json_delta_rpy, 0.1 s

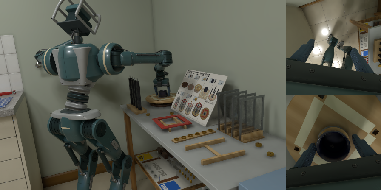R 568 -297 827, 20 0 -98, 0 -100 0, 90. L 359 266 1070, 0 0 -100, 30 -95 0, 91. Base. Camera -1104 -954 1251, 87 43 -23, 43 -90 -8

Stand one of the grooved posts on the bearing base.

{"right": {"position": {"x": -0.2, "y": 0.5, "z": 12.4}}}
